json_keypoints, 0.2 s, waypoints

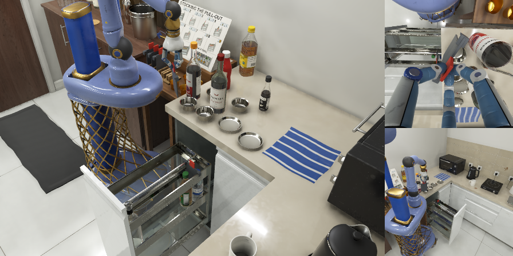R 332 20 713, 0 2 -100, 75 66 1, 2, tips 0 -12 146, 5 4 145, -6 4 145. Base. Camera 980 -1163 1480, -33 69 -65, 90 43 1
{"arm": {"points": [332.0, 17.3, 832.6, 323.6, 12.5, 712.5, 340.1, 26.9, 712.7], "thumb": [0.0, -12.4, 146.2], "index": [5.0, 4.3, 145.4], "middle": [-6.4, 4.3, 144.5]}, "base": [0.0, 0.0, 0.000]}

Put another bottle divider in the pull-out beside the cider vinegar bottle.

{"arm": {"points": [368.5, -49.8, 786.3, 362.3, -56.7, 666.3, 375.8, -41.9, 666.4], "thumb": [0.0, 0.3, 139.8], "index": [-8.2, -5.4, 135.2], "middle": [5.6, -2.9, 136.4]}, "base": [0.2, 0.5, 0.001]}
